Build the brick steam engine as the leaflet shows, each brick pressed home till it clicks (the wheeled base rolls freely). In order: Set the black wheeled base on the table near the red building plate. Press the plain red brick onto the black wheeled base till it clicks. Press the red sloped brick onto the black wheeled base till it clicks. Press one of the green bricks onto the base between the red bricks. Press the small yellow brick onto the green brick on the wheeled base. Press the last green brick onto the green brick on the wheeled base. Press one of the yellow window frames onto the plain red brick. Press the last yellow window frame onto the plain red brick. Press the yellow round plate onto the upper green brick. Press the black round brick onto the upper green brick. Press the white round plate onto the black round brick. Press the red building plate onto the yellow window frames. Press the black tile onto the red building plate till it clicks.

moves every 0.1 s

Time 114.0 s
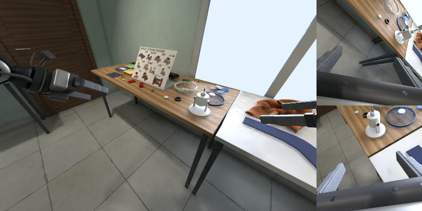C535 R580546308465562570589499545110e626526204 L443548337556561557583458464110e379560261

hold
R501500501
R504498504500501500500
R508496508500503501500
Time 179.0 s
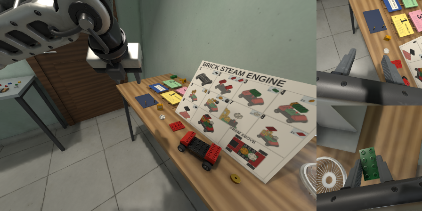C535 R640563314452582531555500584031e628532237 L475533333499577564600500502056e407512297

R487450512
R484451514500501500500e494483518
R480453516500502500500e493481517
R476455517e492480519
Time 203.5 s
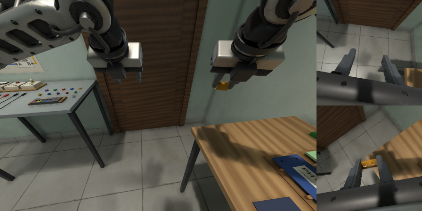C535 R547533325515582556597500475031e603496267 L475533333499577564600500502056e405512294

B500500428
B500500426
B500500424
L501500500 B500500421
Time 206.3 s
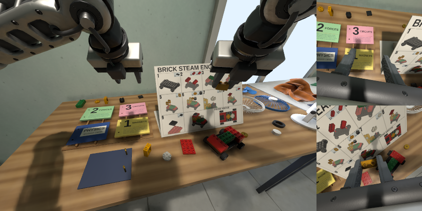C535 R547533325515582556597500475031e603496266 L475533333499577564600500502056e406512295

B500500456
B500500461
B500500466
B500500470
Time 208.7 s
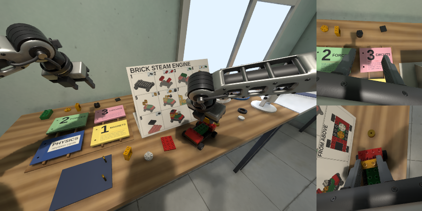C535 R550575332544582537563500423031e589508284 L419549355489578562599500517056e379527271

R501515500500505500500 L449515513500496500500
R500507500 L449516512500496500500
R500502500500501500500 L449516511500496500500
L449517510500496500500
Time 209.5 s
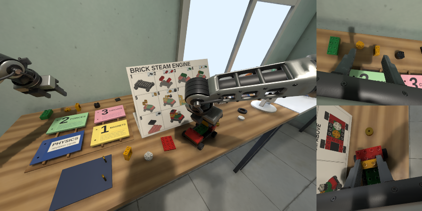C535 R550578332546582535561500421031e588510286 L375565364483578560596500528056e374533260

L451522504499496501500
L452523503500496500500
L454525501500496500500
L460525499500497500500
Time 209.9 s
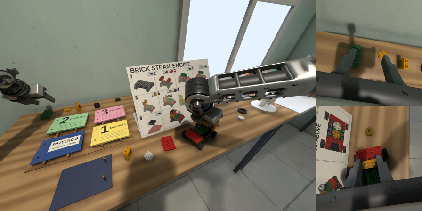C535 R550578332546582535561500421031e588510286 L354575364479579558594500533056e374534261

L469524499500498500500
L480522499500498500500
L489518499500498500500
L495510499
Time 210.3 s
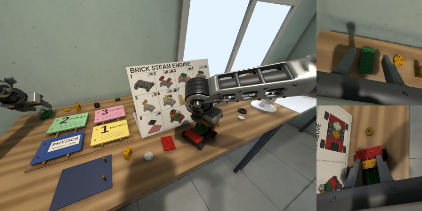C535 R550578332546582535561500421031e588510286 L346584364478579558593500536056e374536262

hold
L500501500
Re500500500 Le500496501
hold
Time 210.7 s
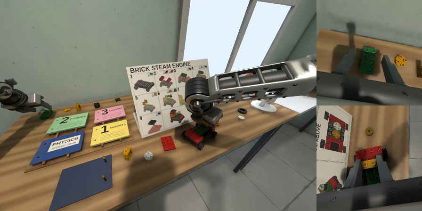C535 R550578332546582535561500421031e588510286 L346584364478579558593500536056e374536262

hold
hold
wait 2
L501506500
R500501500 L502512499
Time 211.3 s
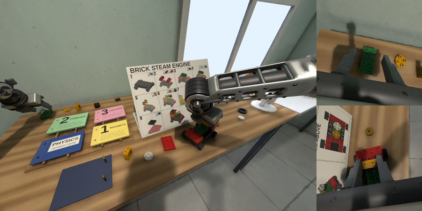C535 R550578332546582535561500421031e588510286 L346585364478579558593500536056e374536262

R500503500 L502516499
R501505500 L501516499
R500505500 L501513500
R500505500 L500509500
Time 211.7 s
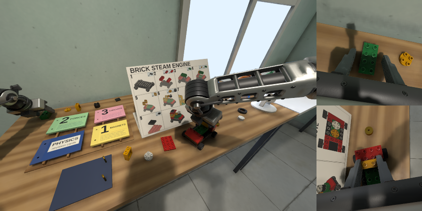C535 R550579332546582535561500421031e588511286 L347592364478579558593500536056e374537262

R500507500 L500504500
R500510500499500501500
hold
L500501501500500500464
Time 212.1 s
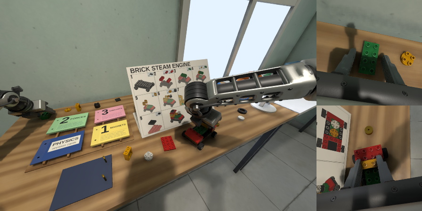C535 R550580332546582535561500420031e588512287 L347593364478579558593500536056e375537263

L500501501
hold
hold
hold
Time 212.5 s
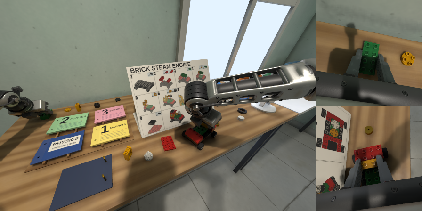C535 R550580332546582535561500420031e588512287 L347593364478579558593499536031e375537263

R500504500
R500501500500500500500
hold
hold
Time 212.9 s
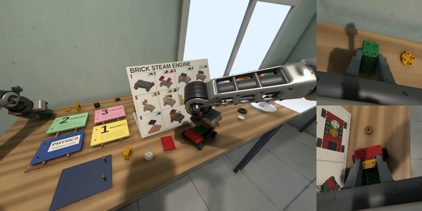C535 R550580332546581535561500420031e588512286 L347593364478579558593499536031e375537263

hold
R500501500500500500510 L500489500
R500499500 L501477500500502500500
R500492500 L502467500500504500500
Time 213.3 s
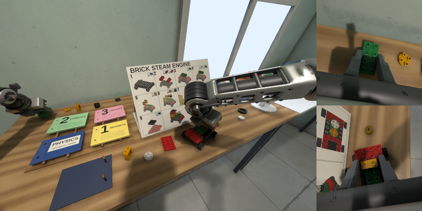C535 R550580332546582535561500420041e588512286 L347588364479579558594499535031e374536262

R501483500500499500500 L503462499500506500500
R502474501500497500500 L506455498500507500500
R506470501500494500500 L509449497500508500500
R521477502501489499500 L513447496500508500500
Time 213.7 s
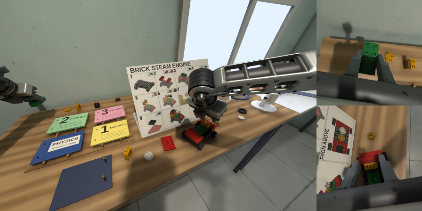C535 R551570332544581537564500423041e591507283 L350569363485579560597500525031e374533260

R537488502501486498500 L516448494500508500500
R545500503502484498500e543504465 L522450493500508500500
R545508503502483499500e543510462 L526453491499508500500
R545514502502483499500e541518460 L532458489499509500500
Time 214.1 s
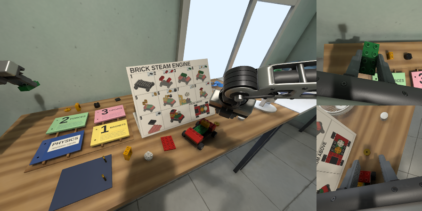C535 R569569333536580549580500440041e608509269 L358547360492579561599500513031e374530260

R544516502502484498500e537521459 L537462488500509500500
R540516502502485498500e530522461 L541468487500508500500
R534515502502486499500e523519464 L545473486500508500500
R528513501501489500500 L549479485500509500500
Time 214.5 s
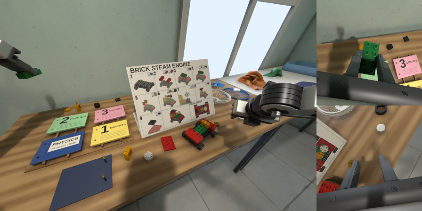C535 R586576334525577558592500460041e622518252 L376532354499579562600500501031e374528259

R522509501501491500500 L551484484500509500500
R512505501501495499500 L552489485500508499500
L553493485500508499500e501495501
L553498486499509500500
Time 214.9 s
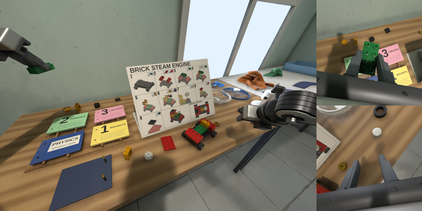C535 R592578335521576561595500468041e625521246 L399527347507578562599500488031e374527259

L554501486499509500500
L555504486500509499500
L554506487500509499500
L554508488500508500500
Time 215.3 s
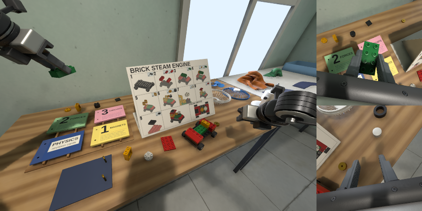C535 R592578335521576561595500468041e625521246 L422528341515579560597500475031e375526263

L554509488500508500500
L554510488500509499500e508492515
L553512489499509499500
L553513490500508500500
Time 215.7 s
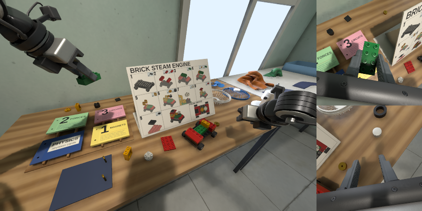C535 R592578335521577561595500468041e625521246 L446532336523579557593500463031e379523270

L553514490500508500500
L553515491500509500500
L552516491500509500500
L552517492500509499500e526494528
